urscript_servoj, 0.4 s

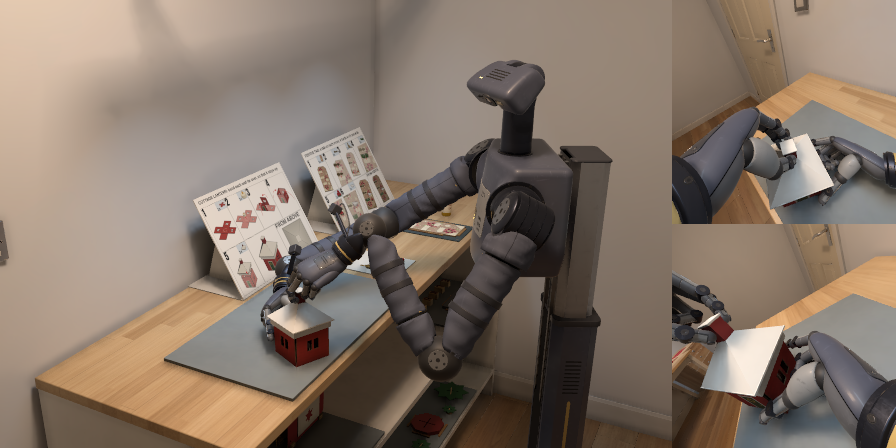R joints 54 9 -66 52 124 -47 -10, 565 132 49, -54 74 -41, 81 59 0, 69, tips 17 -14 122, 21 108 124, 6 32 78, -10 40 66, -22 39 59. L joints 28 17 -22 127 0 -105 70, 541 167 164, 34 -30 -89, -77 -63 -9, 15, tips 16 -30 124, 24 -60 126, 6 -60 125, -10 -43 56, -22 -42 51. Torso joints 722. Camera 403 1693 903, 3 -94 -35, -100 -4 0
servoj([0.9472, 0.1494, -1.1485, 0.9039, 2.1664, -0.8278, -0.1685]) # right
rq_move(72) # right
set_thumb([0.017, -0.014, 0.122]) # right
set_index([0.021, 0.108, 0.124]) # right
set_middle([0.006, 0.032, 0.078]) # right
set_ring([-0.010, 0.040, 0.066]) # right
set_little([-0.022, 0.039, 0.059]) # right
servoj([0.4915, 0.2957, -0.3915, 2.2124, -0.0052, -1.8380, 1.2240]) # left
rq_move(215) # left
set_thumb([0.016, -0.030, 0.124]) # left
set_index([0.024, -0.060, 0.126]) # left
set_middle([0.006, -0.060, 0.125]) # left
set_ring([-0.010, -0.043, 0.056]) # left
set_little([-0.022, -0.042, 0.051]) # left
set_torso([0.722])

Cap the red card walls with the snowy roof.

servoj([0.9726, 0.1638, -1.1462, 0.8817, 2.1524, -0.8546, -0.1772]) # right
rq_move(71) # right
set_thumb([0.018, -0.014, 0.123]) # right
set_index([0.022, 0.108, 0.123]) # right
set_middle([0.006, 0.035, 0.073]) # right
set_little([-0.021, 0.038, 0.059]) # right
servoj([0.4836, 0.2909, -0.3937, 2.2184, -0.0146, -1.8395, 1.2351]) # left
rq_move(254) # left
set_thumb([0.018, -0.047, 0.119]) # left
set_index([0.022, -0.050, 0.123]) # left
set_middle([0.006, -0.053, 0.122]) # left
set_ring([-0.010, -0.042, 0.056]) # left
